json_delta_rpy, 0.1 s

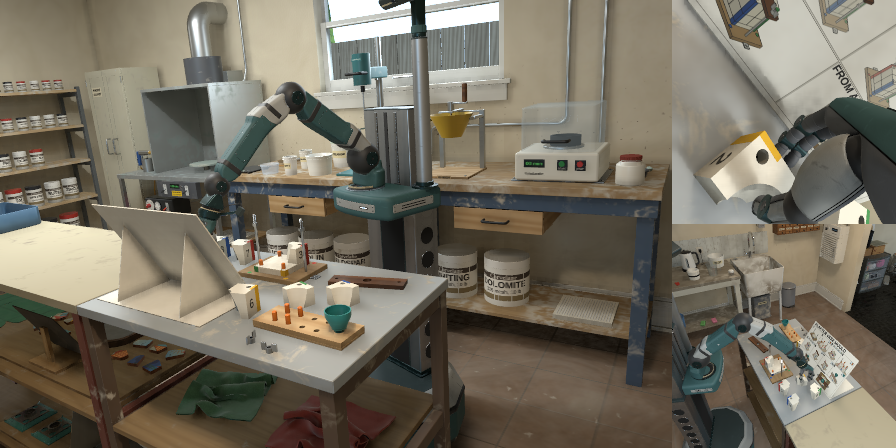R 657 -32 861, -16 -27 -95, 91 33 -25, 40, tips 15 19 124, 24 74 125, 7 75 125. Base. Camera 1182 1421 1346, -55 -79 -26, -81 59 -8

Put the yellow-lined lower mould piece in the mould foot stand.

{"arm": {"position": {"x": 0.3, "y": 0.0, "z": -0.4}, "rotation": {"roll": 0.0, "pitch": -0.2, "yaw": 0.0}}}
